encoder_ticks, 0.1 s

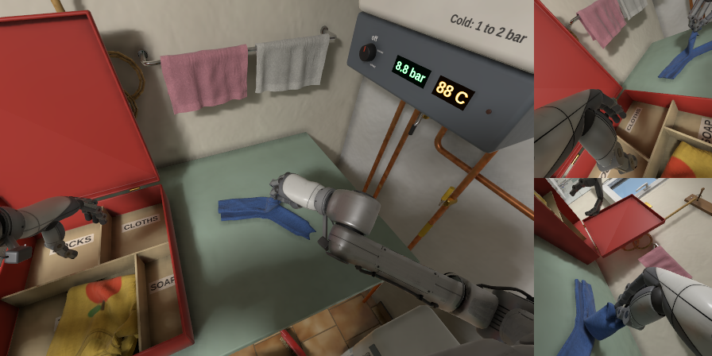R joints 8 43 -38 130 7 -39 12, 554 -139 120, 58 15 -80, 50 71 50, 0, tips 19 50 131, 24 59 135, 6 59 135, -11 54 132. L joints 10 79 -27 140 44 -56 43, 497 322 162, 5 -2 -100, -92 38 -6, 69, tips 12 -9 134, 25 -93 135, 7 -93 135, -11 -94 131. Torso joints 797. Base. Head -12 46. Camera 133 -15 647, 68 -14 -72, -20 -98 0
2143,2532,1615,3530,2130,1601,2188,0,19,50,131,24,59,135,6,59,135,-11,54,132,2163,2949,1743,3643,2544,1416,2542,69,12,-9,134,25,-93,135,7,-93,135,-11,-94,131,797,0,0,2048,1916,2570

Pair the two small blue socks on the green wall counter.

2089,2523,1641,3514,2121,1652,2197,0,19,62,126,22,48,131,6,54,133,-11,54,132,2163,2949,1743,3643,2544,1415,2542,69,12,-9,134,25,-93,135,7,-94,135,-11,-95,131,797,0,0,2048,1916,2570
